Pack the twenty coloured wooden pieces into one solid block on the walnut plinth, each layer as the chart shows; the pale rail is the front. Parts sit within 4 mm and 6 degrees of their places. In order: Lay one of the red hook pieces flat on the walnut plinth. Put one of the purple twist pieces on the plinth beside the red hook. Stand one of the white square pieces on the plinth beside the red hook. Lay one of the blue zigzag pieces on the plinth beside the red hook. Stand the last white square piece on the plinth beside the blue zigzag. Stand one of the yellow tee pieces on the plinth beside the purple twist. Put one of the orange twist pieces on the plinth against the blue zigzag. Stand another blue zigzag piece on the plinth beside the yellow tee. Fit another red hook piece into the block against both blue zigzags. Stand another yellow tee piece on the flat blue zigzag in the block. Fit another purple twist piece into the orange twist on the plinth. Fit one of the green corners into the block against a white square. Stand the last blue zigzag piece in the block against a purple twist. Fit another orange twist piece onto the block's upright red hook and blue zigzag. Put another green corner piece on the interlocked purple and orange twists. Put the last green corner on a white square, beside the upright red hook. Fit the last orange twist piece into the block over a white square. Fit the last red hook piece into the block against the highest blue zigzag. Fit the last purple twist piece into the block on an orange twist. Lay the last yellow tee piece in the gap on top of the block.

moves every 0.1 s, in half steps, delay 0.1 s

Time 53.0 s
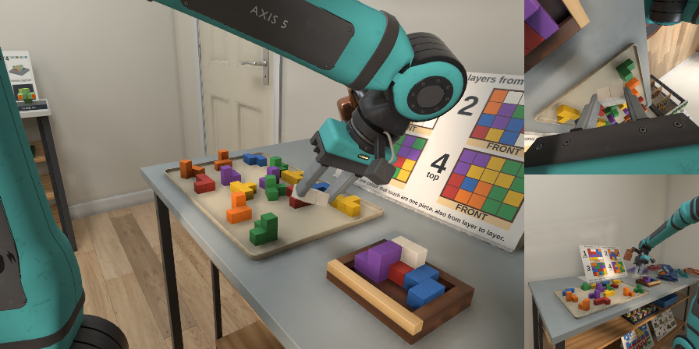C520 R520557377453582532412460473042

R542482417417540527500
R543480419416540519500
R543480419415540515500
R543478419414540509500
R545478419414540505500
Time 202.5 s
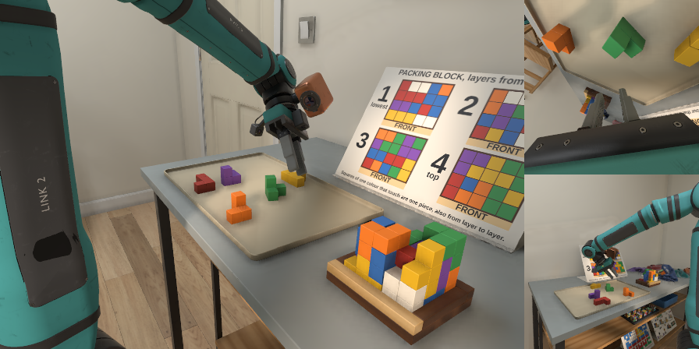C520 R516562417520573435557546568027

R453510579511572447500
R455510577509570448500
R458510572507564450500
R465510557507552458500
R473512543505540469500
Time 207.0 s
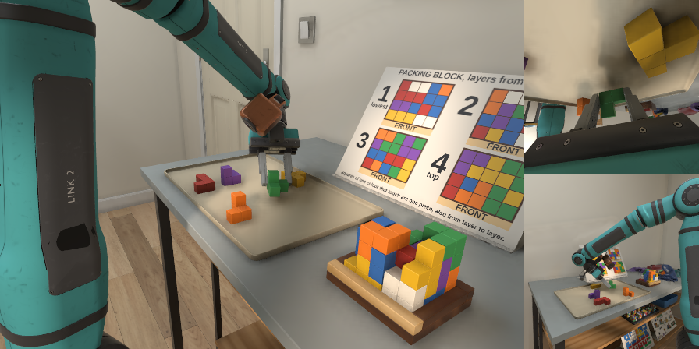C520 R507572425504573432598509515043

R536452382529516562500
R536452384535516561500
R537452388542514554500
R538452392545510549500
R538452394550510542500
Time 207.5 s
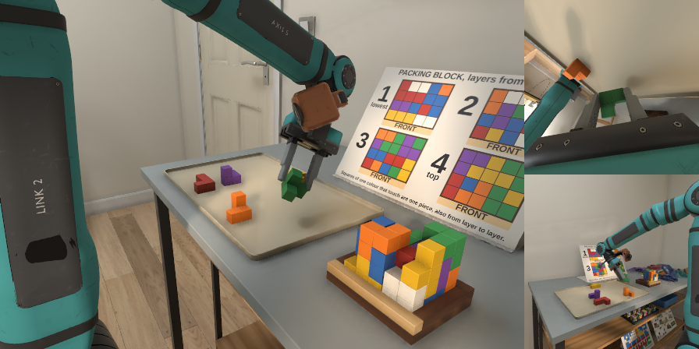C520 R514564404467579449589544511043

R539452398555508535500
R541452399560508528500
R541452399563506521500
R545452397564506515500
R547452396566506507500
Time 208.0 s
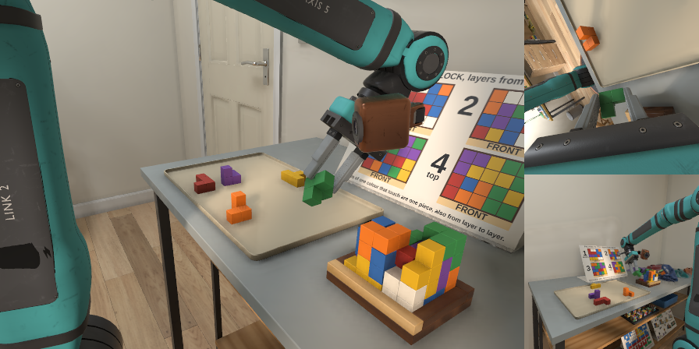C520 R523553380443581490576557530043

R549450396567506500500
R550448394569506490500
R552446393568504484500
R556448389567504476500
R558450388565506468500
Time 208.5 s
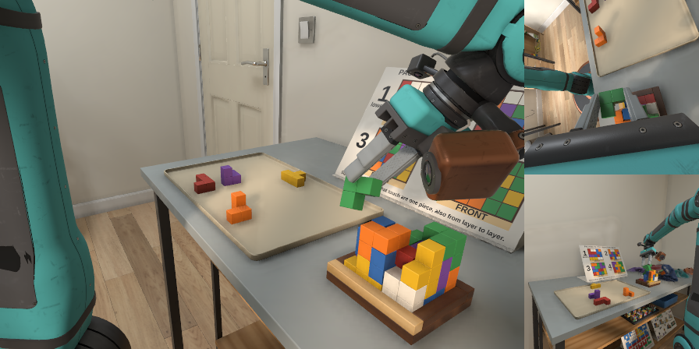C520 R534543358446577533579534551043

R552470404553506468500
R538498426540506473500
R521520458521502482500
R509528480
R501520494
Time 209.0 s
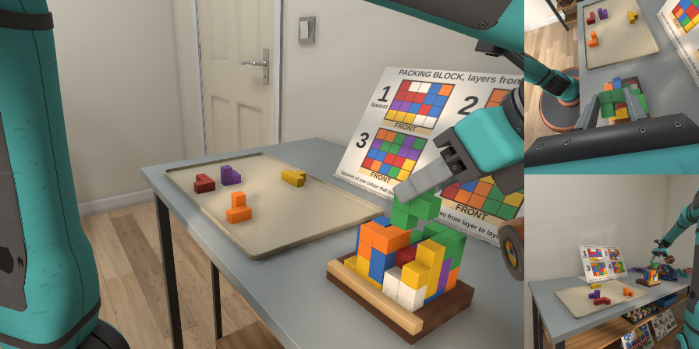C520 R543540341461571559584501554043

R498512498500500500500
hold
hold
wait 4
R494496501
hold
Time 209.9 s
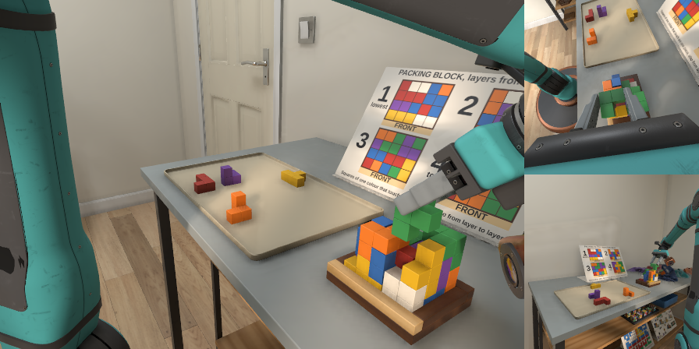C520 R543542341462571559584500554043

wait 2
R498498500
R498502500
R496506499
R495510497
R495510497
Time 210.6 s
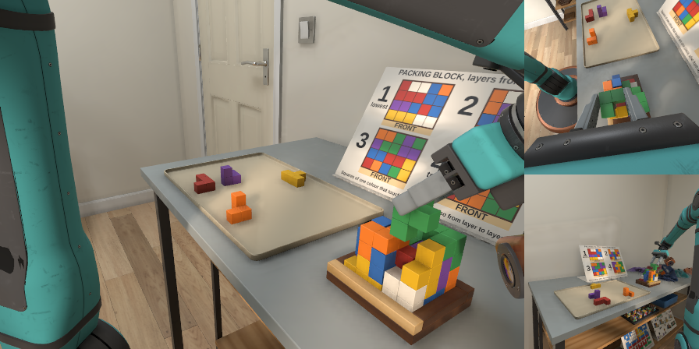C520 R543543341462571559584500554043

R498512498
R498512500
R498512500
R496512501
R496512499
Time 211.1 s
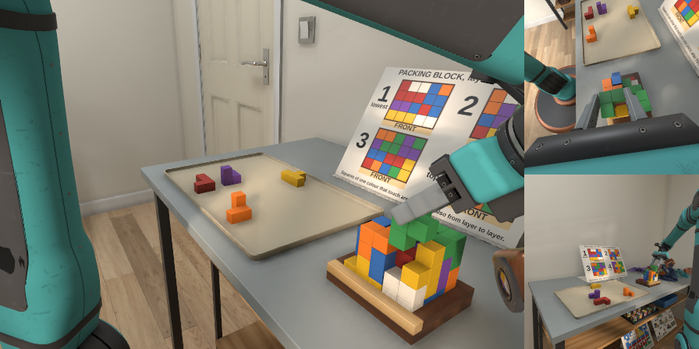C520 R543546341462571559584500554043

R498512498
R498512500
R498512500
R498512500
R498512500
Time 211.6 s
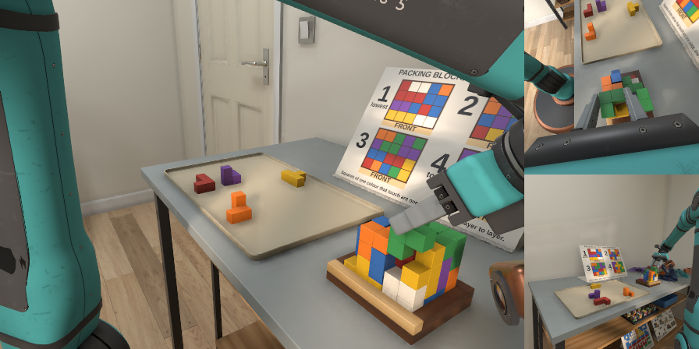C520 R543549341462571559584500554043

R498512500
R498512500
R498512502
R498512502
R498510502
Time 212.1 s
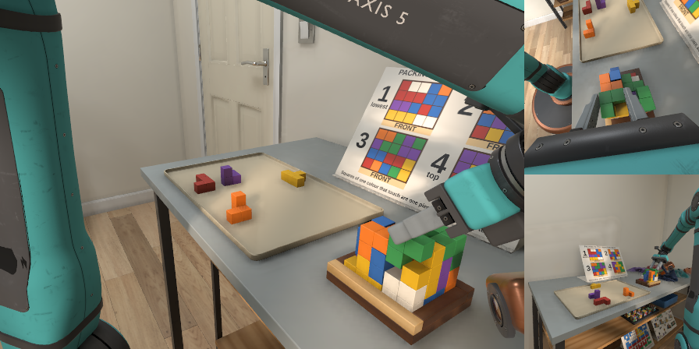C520 R543552341462571559584500554043

R498508500
hold
hold
R498498500
hold
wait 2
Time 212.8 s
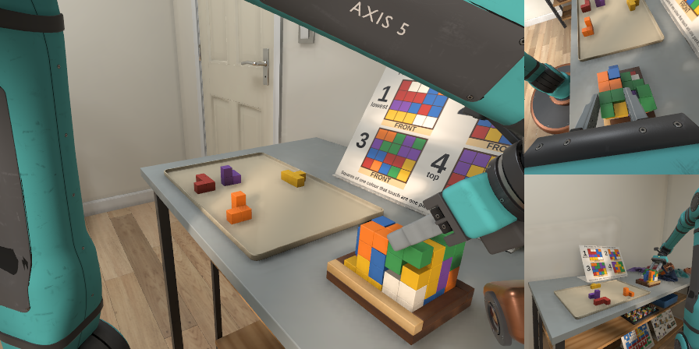C520 R543554341462571559584500554043

R498498498500500500510
R498498498500500500507
hold
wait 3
R499492496
R503486491
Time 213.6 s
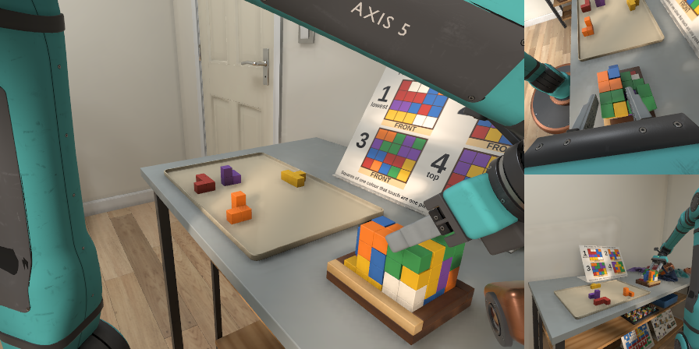C520 R543554341461571559584501554050

R511470480
R517454471
R519432470502500498500
R512418478503496495500
R497418496508488488500
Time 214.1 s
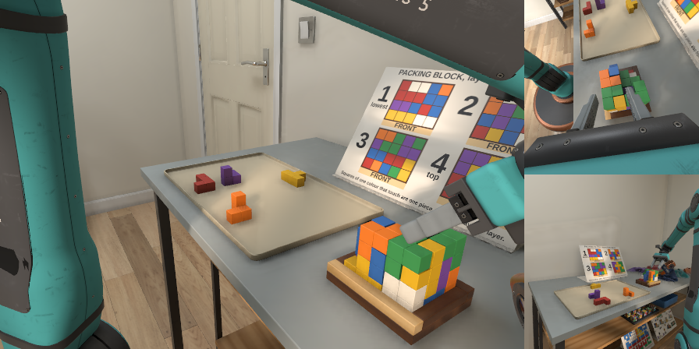C520 R546548337462571559584500554050

R480430514515476481500
R465460531523462470500
R453490543532450460500
R446516550536442453500
R443526555540440448500
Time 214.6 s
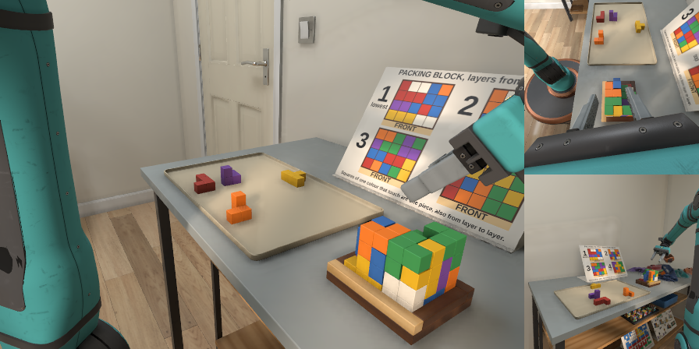C520 R542536340462570560571481568050

R443528557541440446500
R443528557541440444500
R443530557541440444500
R443530555541440444500
R443530555541440444500
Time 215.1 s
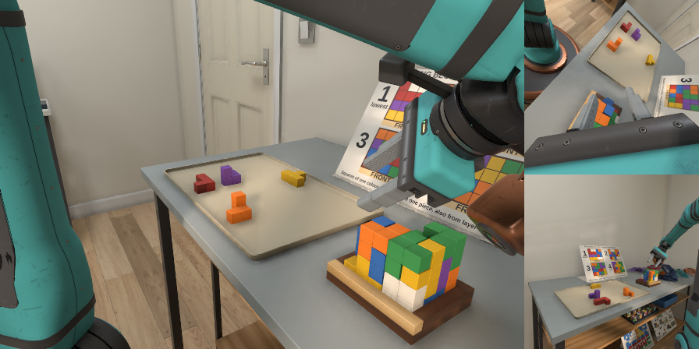C520 R531542352461567563521440577050

R441528555541440444500
R441528555541442444500
R443530555541442444500
R443530555543442444500
R443530555543442442500
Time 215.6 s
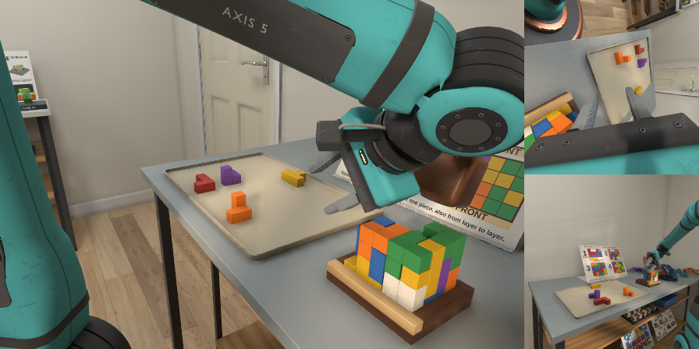C520 R519549364460564565463424553050

R441528555543444442500
R441528555543444442500
R443528555543444442500
R443530555543444442500
R445530554545446441500
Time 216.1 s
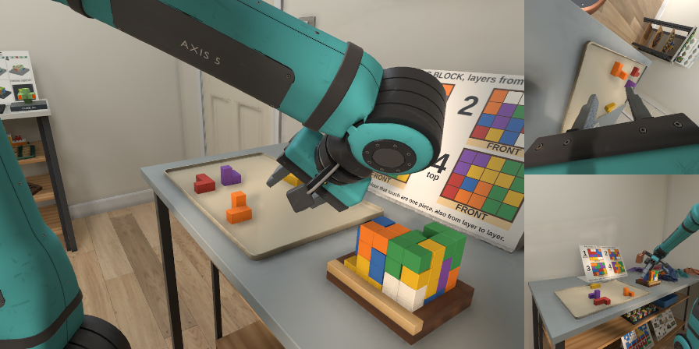C520 R507555376458562567420440505050

R443530555545446441500
R446528552543450444500
R449526547538454449500
R460530538530464460500
R472534527521474472500
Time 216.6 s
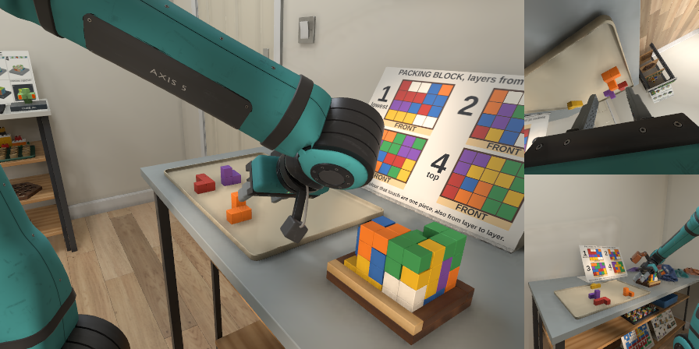C520 R497561386457559569410479462050

R486534513513486483500
R493528505
R496518501
hold
hold
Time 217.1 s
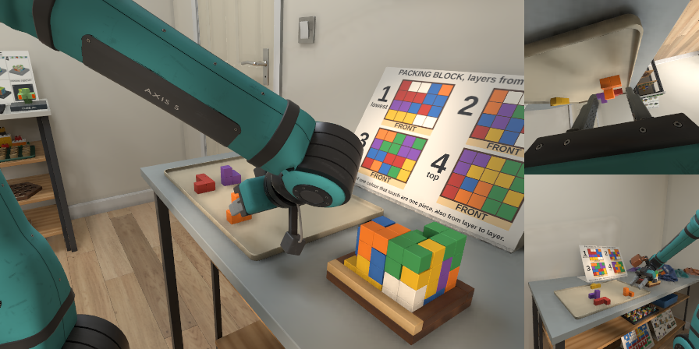C520 R492568391457557570415500448050

hold
hold
hold
R500498498
R502498498
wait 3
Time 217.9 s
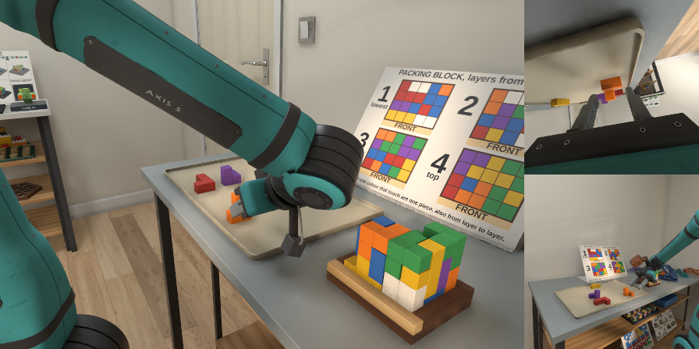C520 R493569391457557570415500448050

R493502505
R488510514
R477524532
R471536544
R471536542
R477526532
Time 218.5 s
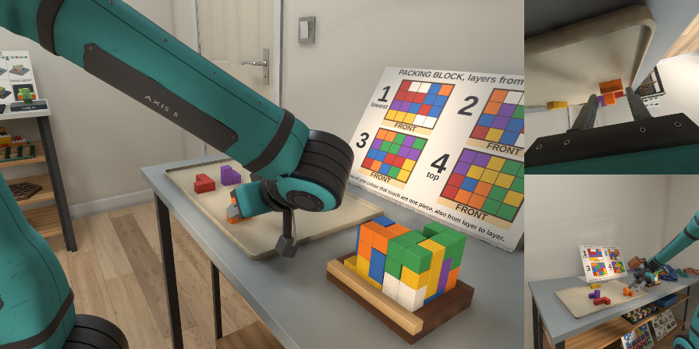C520 R490572395457557570415499448050

R487514517
hold
hold
hold
R500498498500498500460
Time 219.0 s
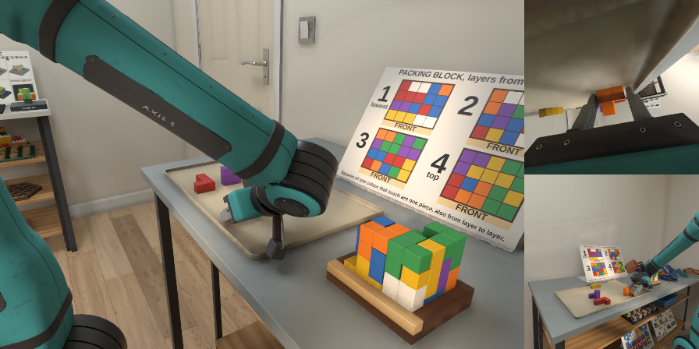C520 R487576399457557570415500448050

R500498498500498500460
R500498498500500500460
R498498500500500500490
R498498500500500500490
R498498500500500500490
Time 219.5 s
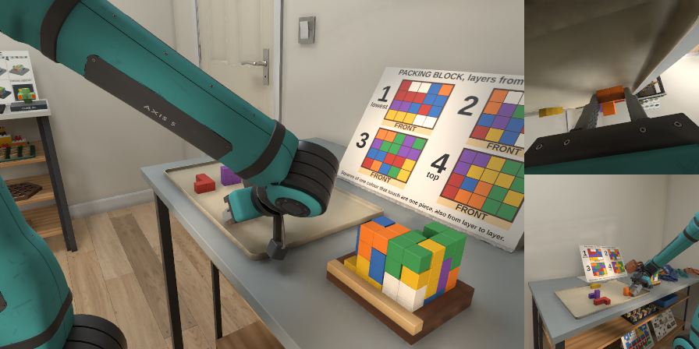C520 R487576399457557569415499447042

hold
hold
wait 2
R500488498
R500478498500498498500
R506468497493494493500
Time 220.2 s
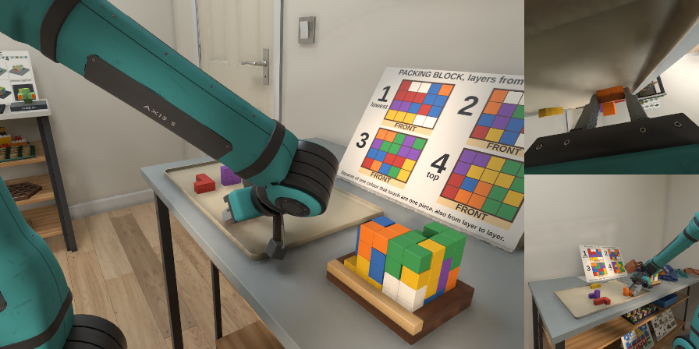C520 R487576399457557569415499447042

R511468496486488488500
R523476494472478479500
R535486492462468470500
R547490490454458459500
R555490488451454452500
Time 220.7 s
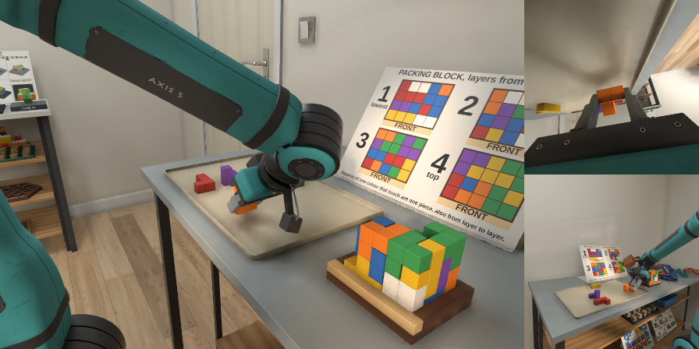C520 R491571399456570556421500438042

R559488490452452446500
R563486489455452441500
R565484491458452436500
R568482492464452433500
R568480496467452431500
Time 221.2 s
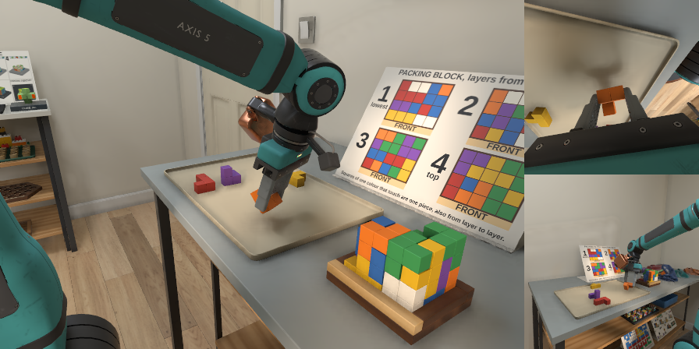C520 R503569396477596514447500415042

R571478498473450430500
R571476502479450429500
R569474502485452427500
R563476503490456431500
R556484504495460438500
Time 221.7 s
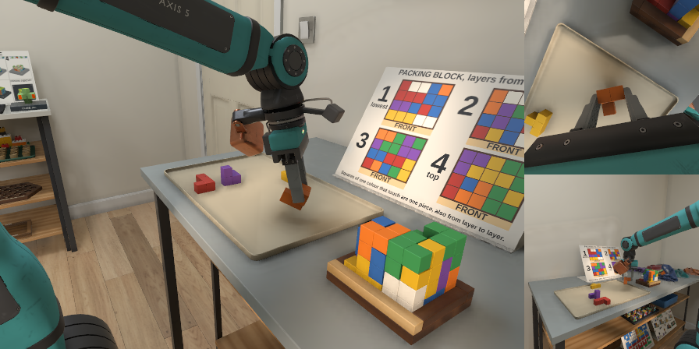C520 R518565396526596495481500402042

R541504505498468452500
R527526503500478467500
R512534500501488482500
R504530499
R500518498
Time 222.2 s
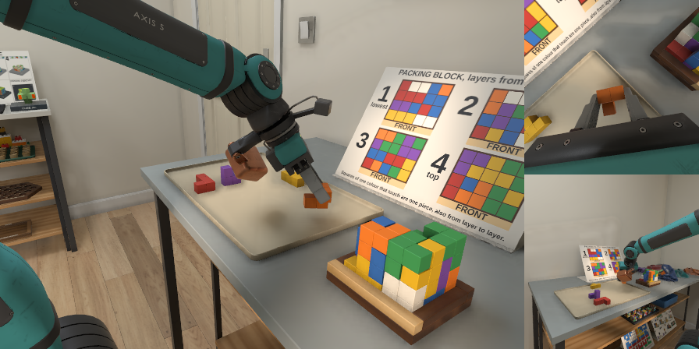C520 R527566397556583502503500400042

hold
hold
R497500496
hold
hold
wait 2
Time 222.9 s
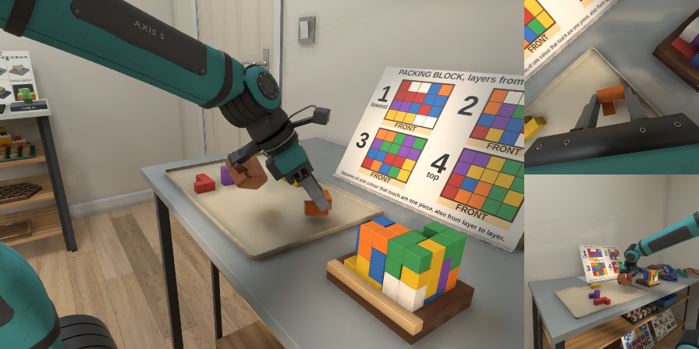C520 R527569397557582502503500400042

R500502498
R500508500
R500512500
R498512500
R498510498
R498506498
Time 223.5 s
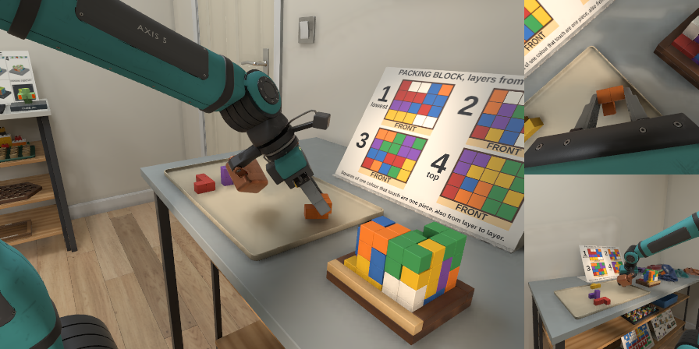C520 R527571397557582502503500400042

hold
hold
R500498498500500500510
R500498498500500500507
hold
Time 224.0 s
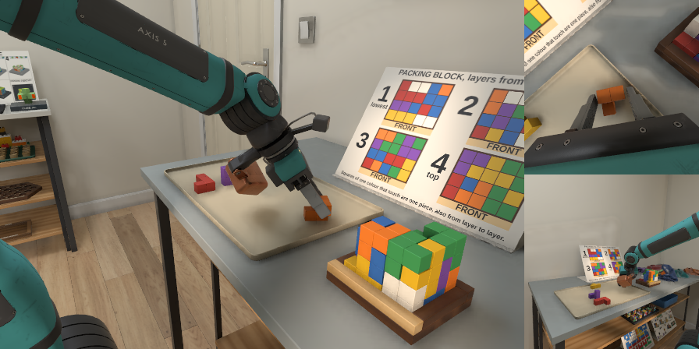C520 R527572397557582502503500400052

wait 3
R494492499
R487484498
R481472497500502500500
R477466498502506502500
R484470501507518505500
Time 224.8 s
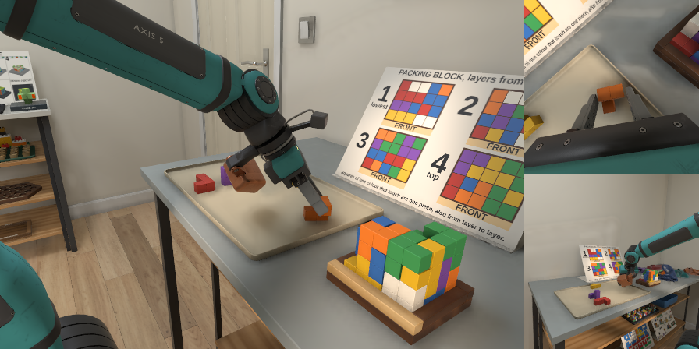C520 R526570397557582502503500400049

R492478501514532510500
R500486502521550517500
R506488501526564522500
R507488503529574525500
R507488505529578527500
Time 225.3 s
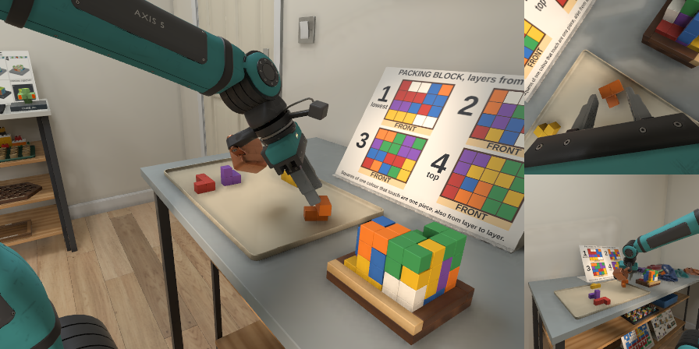C520 R524566397550586497477510403049

R505488505529580527500
R505488505527582528500
R507486505525582528500
R505484507526582530500
R505486507524580530500
